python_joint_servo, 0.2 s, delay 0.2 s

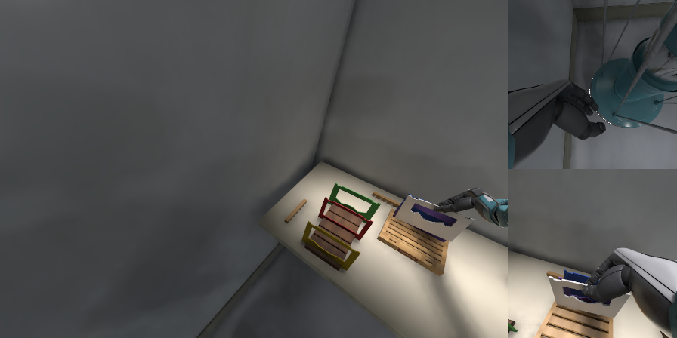R joints 35 61 -30 75 53 -40 58, 585 -512 943, 35 35 -87, 74 -67 3, 0, tips 15 38 124, 17 51 126, 6 45 65. L joints -38 31 -19 89 40 -34 6, -1 238 612, -60 -28 -75, -80 14 58, 26, tips 15 -26 125, 22 -67 125, 4 -67 125. Torso joints 360. Base. Camera 134 12 1425, 75 11 -66, 14 -99 0
right.servo_j([0.611, 1.056, -0.530, 1.302, 0.924, -0.697, 1.015])
right.gripper.move(0.000)
right.move_thumb(0.015, 0.038, 0.124)
right.move_index(0.017, 0.051, 0.126)
right.move_middle(0.006, 0.045, 0.065)
left.servo_j([-0.665, 0.533, -0.340, 1.559, 0.705, -0.595, 0.109])
left.gripper.move(0.026)
left.move_thumb(0.015, -0.026, 0.125)
left.move_index(0.022, -0.067, 0.125)
left.move_middle(0.004, -0.067, 0.125)
torso.move(0.360)
base.move(0.000, 0.000, 0.000)

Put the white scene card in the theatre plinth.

right.servo_j([0.609, 1.049, -0.530, 1.299, 0.905, -0.694, 1.025])
right.gripper.move(0.001)
right.move_thumb(0.016, 0.046, 0.122)
right.move_index(0.018, 0.046, 0.124)
right.move_middle(0.006, 0.044, 0.065)
left.move_index(0.022, -0.067, 0.126)
